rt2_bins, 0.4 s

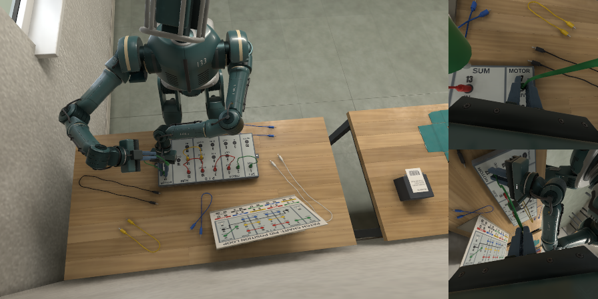R 452 -154 317, -21 62 -75, -96 0 27, 3. L 456 -154 73, 61 -13 -78, -22 -98 -1, 12. Base. Camera 782 43 1243, -33 8 -94, 11 99 4

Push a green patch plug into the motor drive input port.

0 128 128 128 128 128 128 240 128 128 125 128 128 128 255 128 128 128
